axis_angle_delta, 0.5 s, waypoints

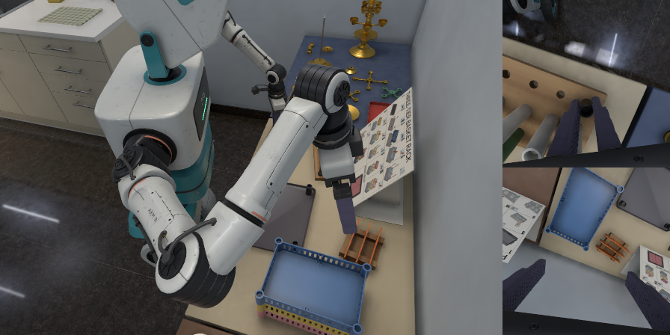R 456 -290 452, 26 1 -97, 0 100 1, 128. L 343 425 31, 0 0 -100, -19 98 0, 20. Base. Camera 316 -692 969, -6 68 -73, 100 3 -5

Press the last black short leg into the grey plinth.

right position: 0.0 0.0 0.0
left position: -0.7 -1.1 2.8; rotation: -0.34 -0.91 -0.23 0.1; gripper: 0.0
base: 0.0 0.0 0.0
